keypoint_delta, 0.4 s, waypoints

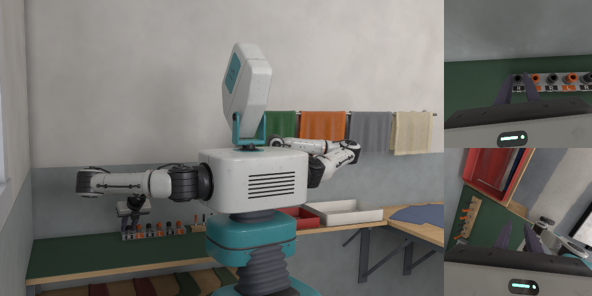R 202 438 1670, -5 99 13, 65 13 -75, 34. L -388 565 1691, -29 77 56, 89 0 46, 29. Base. Camera 609, 0 13 99, 100 -2 0

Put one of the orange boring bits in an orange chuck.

R500500500 L501492496504500502494500497
